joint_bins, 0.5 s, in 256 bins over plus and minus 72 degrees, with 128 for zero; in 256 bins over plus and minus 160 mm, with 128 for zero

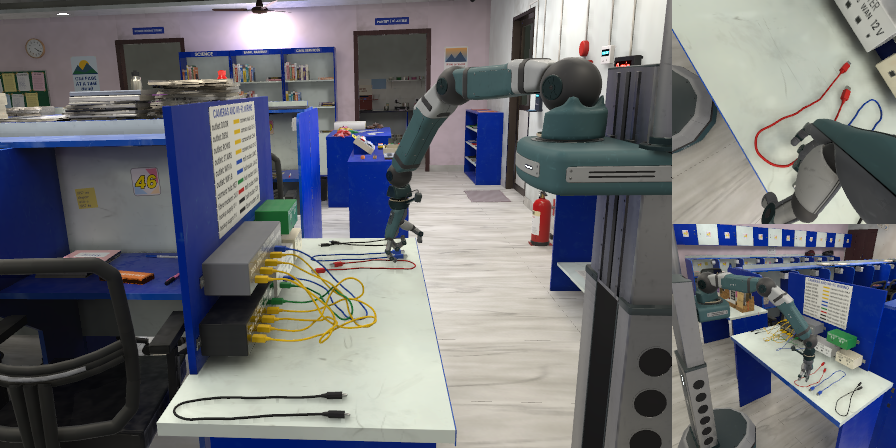R joints 54 83 60 37 -72, 367 -476 46, -57 -19 -80, 76 24 -60, 51, tips 15 9 116, 13 107 114, 6 43 74. Torso joints 849. Base. Camera 399 1186 546, 12 -96 -24, -99 -11 -3

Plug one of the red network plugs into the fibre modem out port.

128 124 132 129 128 106 128 128 128 129 109 130 128 128 128 128 128 128 128
